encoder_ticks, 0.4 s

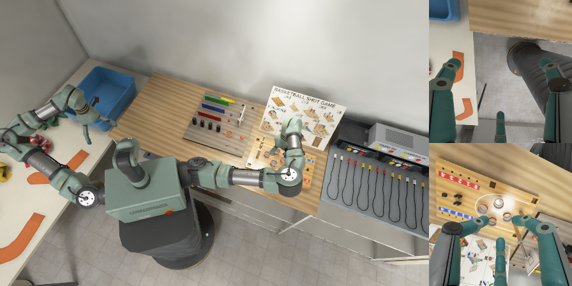R joints 59 126 -72 103 -102 94 85, 126 -660 198, 1 0 -100, 71 70 0, 47, tips 0 -32 146, 27 16 147, -27 16 146. L joints 120 46 -93 115 -105 122 -62, 399 213 329, 0 0 -100, 0 -100 0, 142, tips 0 82 147, 71 -41 147, -71 -41 147. Torso joints 429. Base. Camera -330 -201 1277, 47 -11 -87, -24 -97 0
2724,3484,1228,3217,882,3119,3012,47,0,-32,146,27,16,147,-27,16,146,3419,2576,990,3352,855,3436,1338,142,0,82,147,71,-41,147,-71,-41,147,429,0,0,2048

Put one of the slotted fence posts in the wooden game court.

2674,3393,1370,3312,837,3183,3162,47,0,-31,146,27,15,147,-27,15,146,3420,2575,990,3350,856,3437,1338,142,0,82,147,71,-41,147,-71,-41,147,428,0,0,2048
